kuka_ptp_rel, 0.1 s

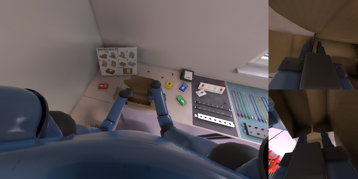R joints -18 12 90 0 -101 -66, 486 -82 81, 0 -1 -100, 99 -10 0, 50. L joints -12 -3 93 -4 -55 7, 535 135 45, 57 -6 -82, -10 -100 0, 28. Torso joints 712. Base. Camera 95 11 872, 50 8 -86, 17 -99 0

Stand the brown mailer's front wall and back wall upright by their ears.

R: GRIP(50.3)
L: PTP_REL {A1 -0.11, A2 0.60, A3 2.21, A4 0.11, A5 -5.43, A6 -0.33}
